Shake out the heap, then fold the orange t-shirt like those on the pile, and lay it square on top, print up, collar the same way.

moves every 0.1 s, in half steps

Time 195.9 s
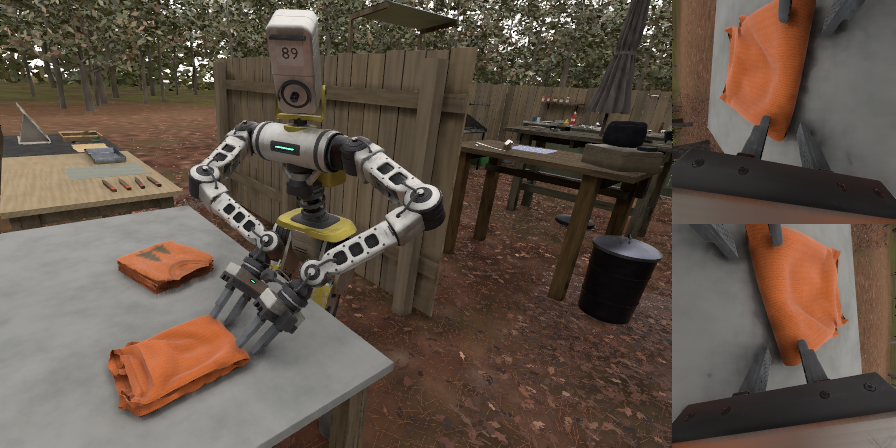C521 R441638436453569444446428457038e415572507 L462638412436569466554572544038e558564447

R485502487 L483502487
R483502487 L483502487
R485502487 L485502487
R487502491 L489502491
L494502496
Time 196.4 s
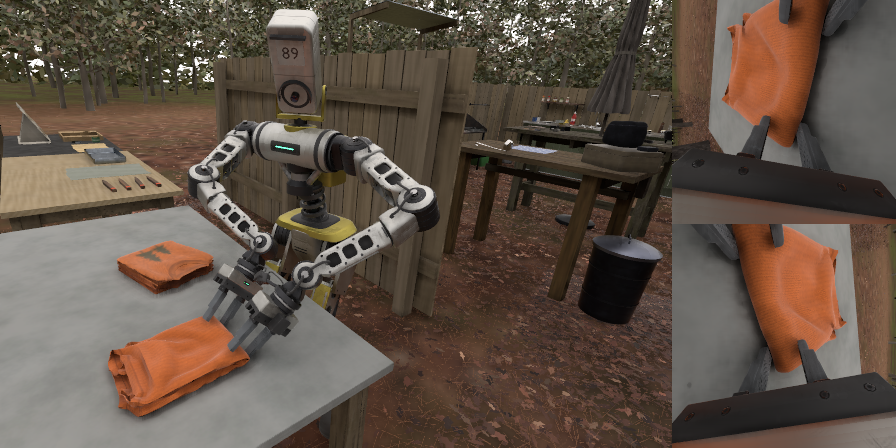C521 R438638433454569444446428457038e414572507 L459638409436569466554572544038e554564445

R496502496500500502497 L496502496500500500497
R498502498500500502496
L498502498
R502498500500500500503
hold
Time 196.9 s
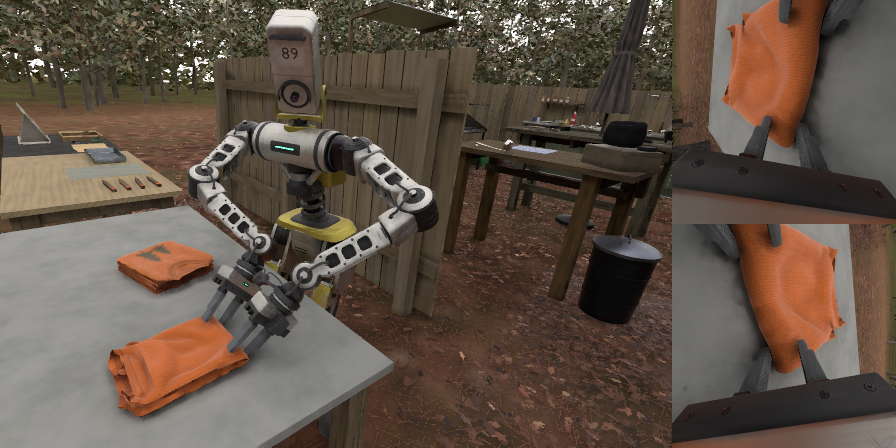C521 R438638433453568444446428457037e414572507 L458638409436569466554572544035e553564445

hold
L500500500500500500503
hold
R500502500500500500490 L502502500500500500490
R500504500 L502504502
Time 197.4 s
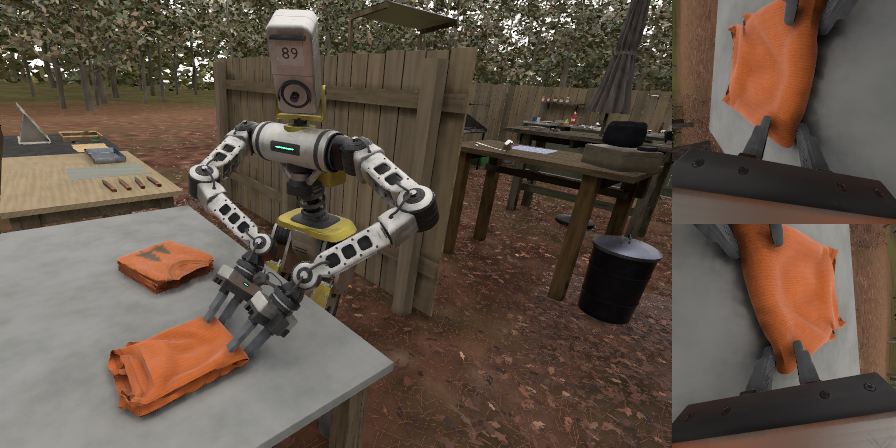C521 R438638433453569444446428456027e414572507 L458639409436569466554572544027e553564445

R502506502500500500490 L504508502500500500490
R502506502 L502506500500500500490
R502506502500500500491 L502508500500500500490
R502508502 L502508502500500500491
R502508502500500500495 L502508502500500500492
